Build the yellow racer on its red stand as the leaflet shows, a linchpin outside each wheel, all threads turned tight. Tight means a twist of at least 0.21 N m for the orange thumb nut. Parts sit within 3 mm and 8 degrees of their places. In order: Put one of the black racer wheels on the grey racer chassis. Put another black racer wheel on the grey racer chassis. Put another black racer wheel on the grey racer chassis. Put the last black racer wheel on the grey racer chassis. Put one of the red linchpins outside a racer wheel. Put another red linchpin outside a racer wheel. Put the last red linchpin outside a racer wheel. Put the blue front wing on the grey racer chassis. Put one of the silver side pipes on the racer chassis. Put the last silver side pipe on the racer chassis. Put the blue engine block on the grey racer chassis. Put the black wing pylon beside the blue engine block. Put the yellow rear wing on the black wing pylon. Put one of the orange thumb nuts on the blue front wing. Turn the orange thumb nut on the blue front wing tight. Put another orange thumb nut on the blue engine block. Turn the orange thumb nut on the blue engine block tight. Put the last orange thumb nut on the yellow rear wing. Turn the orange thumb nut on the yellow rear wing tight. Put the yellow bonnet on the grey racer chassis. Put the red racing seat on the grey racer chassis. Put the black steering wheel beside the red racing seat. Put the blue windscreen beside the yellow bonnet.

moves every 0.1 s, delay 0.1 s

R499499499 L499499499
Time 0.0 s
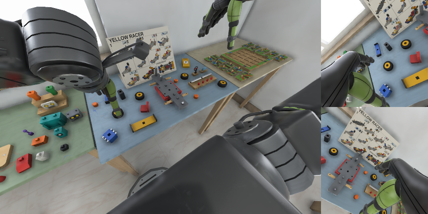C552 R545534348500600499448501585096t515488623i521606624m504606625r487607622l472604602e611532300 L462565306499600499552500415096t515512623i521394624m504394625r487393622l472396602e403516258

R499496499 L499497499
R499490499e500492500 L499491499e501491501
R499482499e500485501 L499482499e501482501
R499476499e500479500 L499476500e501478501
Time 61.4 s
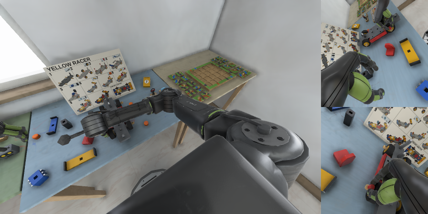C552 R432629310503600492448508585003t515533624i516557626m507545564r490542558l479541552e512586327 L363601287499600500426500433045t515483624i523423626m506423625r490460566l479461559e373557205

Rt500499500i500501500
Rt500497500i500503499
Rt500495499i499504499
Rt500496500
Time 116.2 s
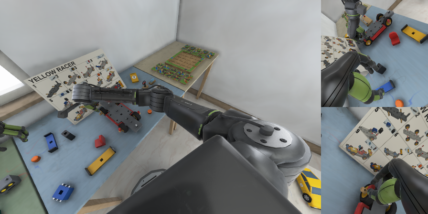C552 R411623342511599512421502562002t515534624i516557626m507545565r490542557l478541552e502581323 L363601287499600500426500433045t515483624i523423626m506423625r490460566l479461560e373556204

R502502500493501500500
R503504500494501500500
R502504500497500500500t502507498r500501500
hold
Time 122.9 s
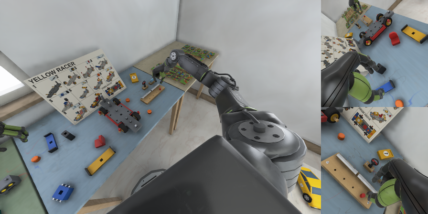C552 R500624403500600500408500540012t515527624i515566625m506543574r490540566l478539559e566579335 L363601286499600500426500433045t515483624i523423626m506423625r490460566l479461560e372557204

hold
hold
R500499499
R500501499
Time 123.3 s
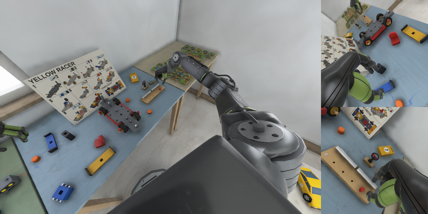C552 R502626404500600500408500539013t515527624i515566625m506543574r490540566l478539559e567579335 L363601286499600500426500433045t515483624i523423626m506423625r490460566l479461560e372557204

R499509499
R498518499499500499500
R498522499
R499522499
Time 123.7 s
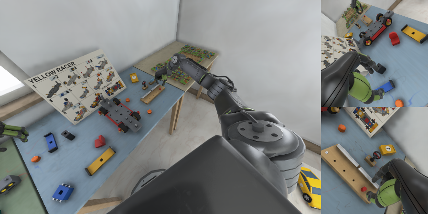C552 R501631404501600499408501539013t515527624i515566625m506543574r490540566l478539559e564582334 L363601286499600500426500433045t515483624i523423626m506423625r490460566l479461560e372557204

R501519500
R500514500
R501507499
R501501499
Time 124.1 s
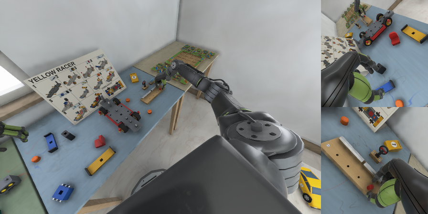C552 R501640404501600499408501539013t515527624i515566625m506543574r490540566l478539559e563584334 L363601286499600500426500433045t515483624i523423626m506423625r490460566l479461560e372557204

hold
Rt500505500i500495500
hold
Ri500495500
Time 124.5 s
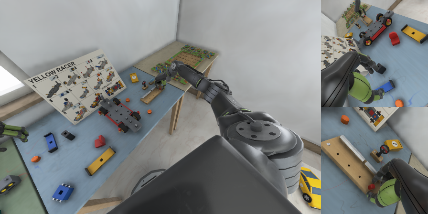C552 R501640404501600499408501539007t515531624i515563626m506543574r490540566l478539559e563584334 L363601286499600500426500433045t515483624i523423626m506423625r490460566l479461560e372557204

Rt500504500i501495500
Ri501495500
Rt500504500i501494500
Rt500501500i500497499
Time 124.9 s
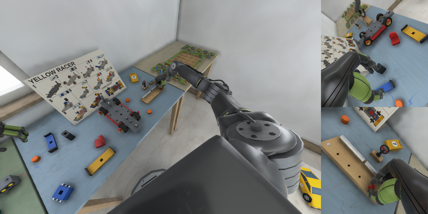C552 R501640404501600499408501539003t515533624i516559626m506543574r490540566l478539559e563584334 L363601286499600500426500433045t515483624i523423626m506423625r490460566l479461560e372557204

Rt501505498i501494497m500500498r500500498l501500499
Rt501506498i501494497m500500497r500500497l501500497
Rt501508498i501493498m500500497r500500497
Rm500500497r500500497l501500497
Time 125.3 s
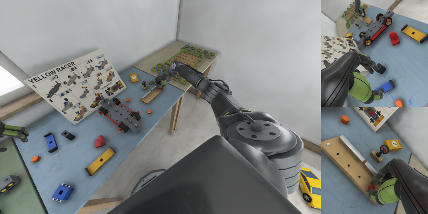C552 R501640404501600499408501539002t515534624i516558625m506543571r490540563l479539557e563584333 L363601286499600500426500433045t515483624i523423626m506423625r490460566l479461560e372557204

Rm500500497r500500497
Rt500507498i501492498m500500497r500500497l500500498
R501498499m500500497l500501498
R501494499m500500497r500501498
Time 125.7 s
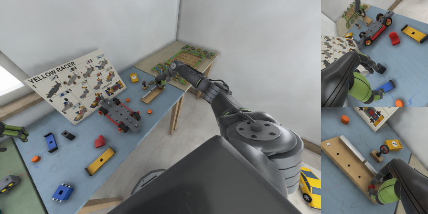C552 R501639404501600499408501539001t515534624i516558626m506544568r490540560l479540554e563584333 L363601286499600500426500433045t515483624i523423626m506423625r490460566l479461560e372557204

R501489499t501507498m500500497l500501498
R501485499
R499483498m500501499r499501498l500501499
R488479493499501501500
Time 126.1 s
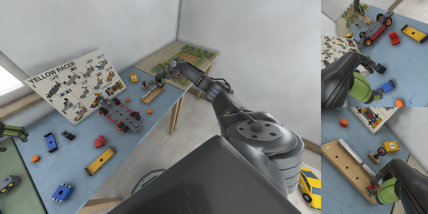C552 R501634404501600499408501539002t515534624i516557626m506544565r490541558l479541552e564583334 L363601286499600500426500433045t515483624i523423626m506423625r490460566l479461560e372557204

R475475487499502501500
R462478480498504501500e492494505
R452483475497506501500
R447487472497506501500
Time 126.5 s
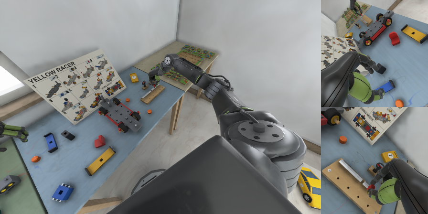C552 R485625396499600497411501545002t515534624i516557626m506545565r490542557l478541552e561580336 L363601286499600500426500433045t515483624i523423626m506423625r490460566l479461560e372557204

R445488471497506501500
R444489471497506502500
R445489472497507502500
R447490472497507502500
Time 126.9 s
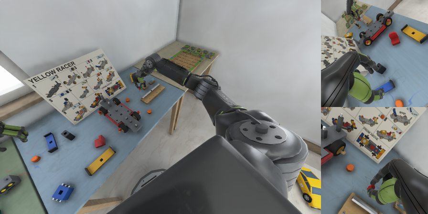C552 R460620384497600492416502554002t515534624i516557626m506545565r490542557l478541552e547581337 L363601286499600500426500433045t515483624i523423626m506423625r490460566l479461560e372557204

R449491473498506502500
R452493475498505501500
R458498479498505501500e464497496
R471508485499504501500e475500495
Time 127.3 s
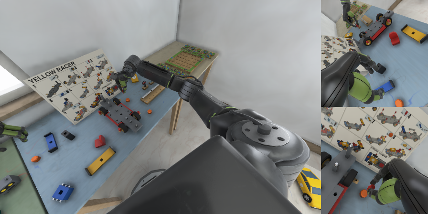C552 R438618373495599489421502561002t515534624i516557626m506545565r490542557l478541552e531581336 L363601286499600500426500433045t515483624i523423626m506423625r490460566l479461560e372557204

R485516492499502501500
R496513497
hold
hold
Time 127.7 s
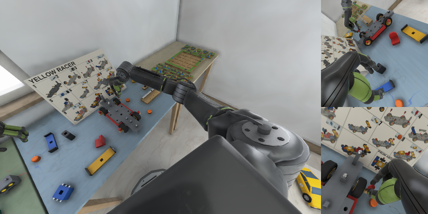C552 R434623371494599489422502562002t515534624i516557626m506545565r490542557l478541552e527583334 L363601286499600500426500433045t515483624i523423626m506423625r490460566l479461560e372557204

R501499499
R501499499
hold
R502501500499500501500
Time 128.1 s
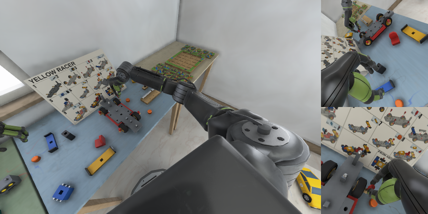C552 R434623371494599489422502562002t515534624i516557626m506545565r490542557l478541552e527583334 L363601286499600500426500433045t515483624i523423626m506423625r490460566l479461560e372557204

R502506501497500502500
R502507501496500502500
hold
hold
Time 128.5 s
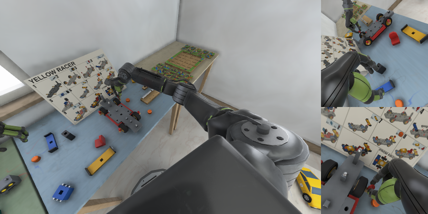C552 R434626371492598484422503562002t515534624i516557626m506545565r490542557l478541552e527584334 L363601286499600500426500433045t515483624i523423626m506423625r490460566l479461560e372557204

hold
R501500500
R501501501501500500500
R501502501
R501502501
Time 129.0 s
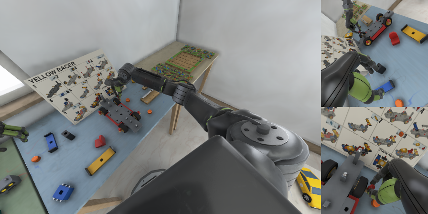C552 R434626371492599485422503562002t515534624i516557626m506545565r490542557l478541552e527584334 L363601286499600500426500433045t515483624i523423626m506423625r490460566l479461560e372557204

R501502500
R501501499
hold
R501500500
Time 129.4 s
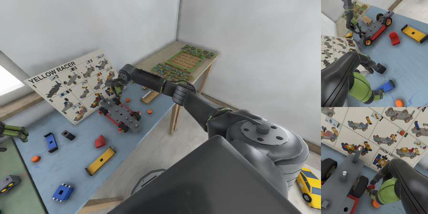C552 R434628372492599485422503562002t515534624i516557626m506545565r490542557l478541552e527585334 L363601286499600500426500433045t515483624i523423626m506423625r490460566l479461560e372557204

hold
hold
R501500498503500498500
R500502497506500496500
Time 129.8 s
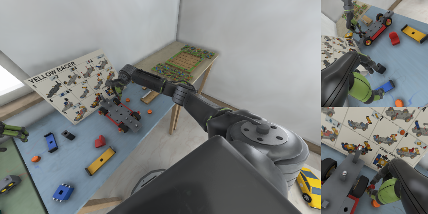C552 R434628372492599486422503562002t515534624i516557626m506545565r490542557l478541552e527585333 L363601286499600500426500433045t515483624i523423626m506423625r490460566l479461560e372557204

R499504496507500495500
R499504497507500495500
R500502498504500496500
hold
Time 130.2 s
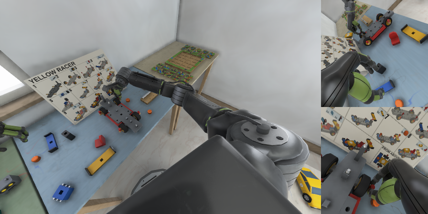C552 R433630371500600496422503562002t515534624i516557626m506545565r490542557l478541552e525585333 L363601286499600500426500433045t515483624i523423626m506423625r490460566l479461560e372557204

hold
hold
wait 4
Rt501504499i501496499
Rt500499500i500499500
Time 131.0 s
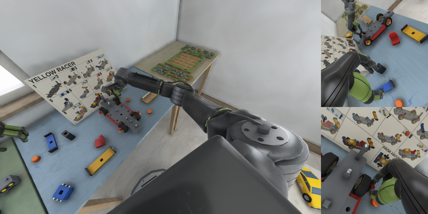C552 R433630371501600496422503562002t515534624i516558626m506545565r490542557l478541552e525584333 L363601286499600500426500433045t515483624i523423626m506423625r490460566l479461560e372557204

Rt500498500i500502500
Rt500496500i499504500
Rt500495500i499507499m500500502r500500502l500500502
Rt500496500r501498503l500500503
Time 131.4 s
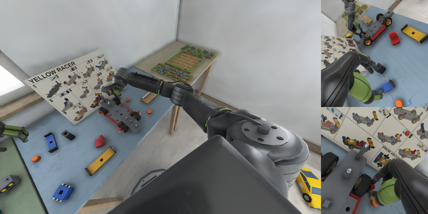C552 R433630371501600496422503562008t515530624i516562626m506545565r490542558l478541553e525585333 L363601286499600500426500433045t515483624i523423626m506423625r490460566l479461560e372557204

Rt500499500i499503500m500498505r500499506l501498505
R501499499l501498504
Rm500500502r500500504
Rm500500502l500500502
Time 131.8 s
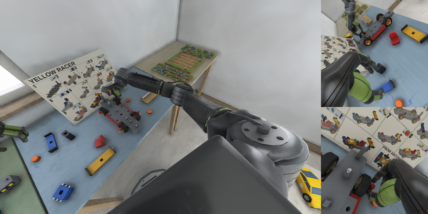C552 R433630371501600496422503562010t515529624i515565626m507543570r490540564l479539558e525585333 L363601286499600500426500433045t515483624i523423626m506423625r490460566l479461560e372557204

Rm500500502r500500502
Rm500500503l500500501
hold
Rm500500502
Rm500501502
R501498500
hold
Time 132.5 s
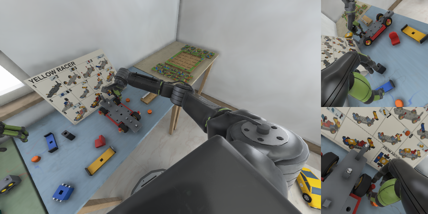C552 R433630371501600496422503562010t515529624i515565626m507544574r490540566l478539559e525585333 L363601286499600500426500433045t515483624i523423626m506423625r490460566l479461560e372557204

hold
hold
R502486499 L498508506
R504474499 L494519514
R517469499501496500500 L491529521
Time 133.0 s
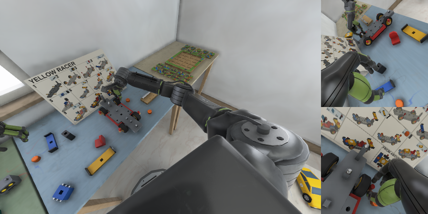C552 R433626371501600496422503562010t515529624i515565626m507544575r490540566l478539559e525583334 L362604288500600500426500433045t515483624i523423626m506423625r490460566l479461560e373558208

R532469497501492500500 L489535525500500500500
R545471496501489500500 L489536524499501500500
R553475495500487500500e551491508 L490534521
R557477495500486500500 L494529514500500500500
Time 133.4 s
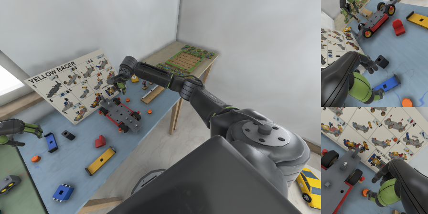C552 R448613370501600498414502552010t515529624i515565626m507544575r490540566l478539559e544579338 L357620299501600499426500433045t515483624i523423626m506423625r490460566l479461560e376565225

R558476495501485500500 L498522507
R557478495501485500500 L499511502
R555480495500486500500 L500503500
R552482496500487500500 L501499499
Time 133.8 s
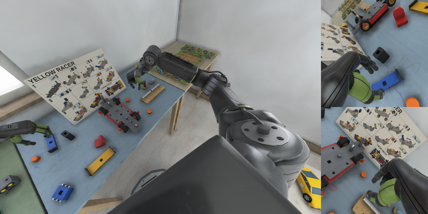C552 R472603368500600500405500532010t515529624i515565626m507544575r490540566l478539559e567575336 L355628302501600499426501433045t515483624i523423626m506423625r490460566l479461560e378568230

R547485496500488500500
R536496497500490499500
R523505498500494499500
R511506499499497500500
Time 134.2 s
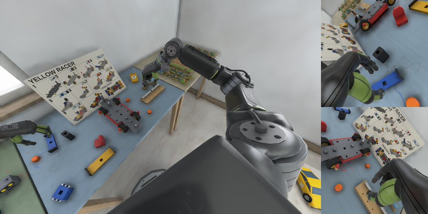C552 R490599367500600501401500516010t515529624i515565626m507544575r490540566l478539559e579572332 L355628302501600499426500433045t515483624i523423626m506423625r490460566l479461560e377568230

hold
R501499499500500500500
R501499499
hold
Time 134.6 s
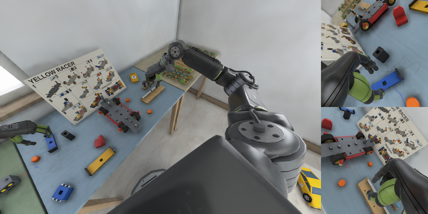C552 R492601367500600501401500515010t515529624i515565626m507544575r490540566l478539559e580572331 L355628302501600499426500433045t515483624i523423626m506423625r490460566l479461560e377568230

hold
hold
R500500499
hold
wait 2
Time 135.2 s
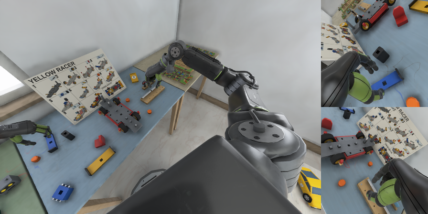C552 R492601367500600500401500515010t515529624i515565626m507544575r490540566l478539559e580572331 L355628302501600499426500433045t515483624i523423626m506423625r490460566l479461560e377568230

L500508501
L500518503
L500523502500500501500
L500523501
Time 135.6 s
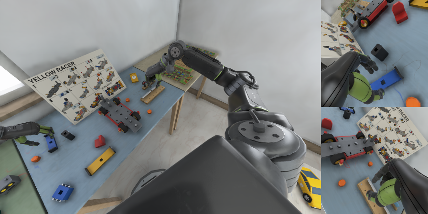C552 R492601367500600500401500515010t515529624i515565626m507544575r490540566l478539559e580572331 L355635303501600499426500433045t515483624i523423626m506423625r490460566l479461560e379571234

L501518500
L501513499
L500507499
L501502499
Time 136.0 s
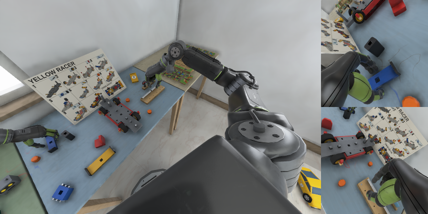C552 R492601367500600500401500515010t515529624i515565626m507544575r490540566l478539559e580572331 L354641304500600500426500433045t515483624i523423626m506423625r490460566l479461560e382574237

hold
Lt500495500i500506500m500505500
hold
Lt500495500i500507500m500505500
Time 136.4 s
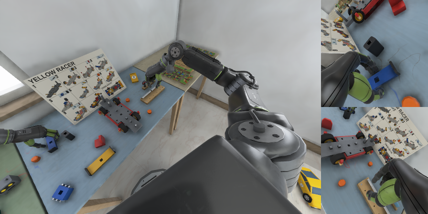C552 R492601367500600500401500515010t515529624i515565626m507544575r490540566l478539559e580572331 L355641304500600500426500433037t515480624i523428626m506427625r490460566l479461560e382574237

Lt500496500i500505500m500505500
Lt500496500m500504500
Lt500496500m500503500
Lt500496499i500505499m500502499
Lt501487497i499509498m500506498r500500497l500500498
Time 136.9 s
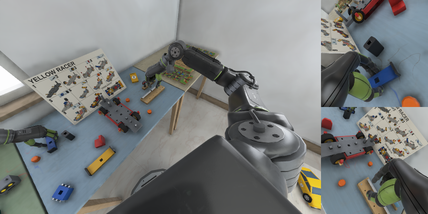C552 R492601367500600500401500515010t515529624i515565626m507544575r490540566l478539559e580572331 L355641304500600500426500433030t515476625i523432626m506432626r490460566l479461560e382574237

Lt501482495i499511497m500508497l501500497
Lt501485496i499509497m500506497r500500497
Lt501486497i499509498m499507498r500500497l501499497
Lt501488497i499508498m499506498r500500497
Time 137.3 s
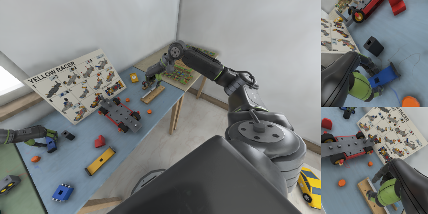C552 R492601367500600500401500515010t515529624i515565626m507544575r490540566l478539559e580572331 L355641304500600500426500433027t515475624i524434625m507433625r490460563l479461557e382574237

Lm500505499r500500497l500500498
Lt501489498i499507498r500500497l500500498
Rt500496501i500506501m499500504 Ll500500498
Rt500484502i499518502m499504521 Lr500499497l500499498
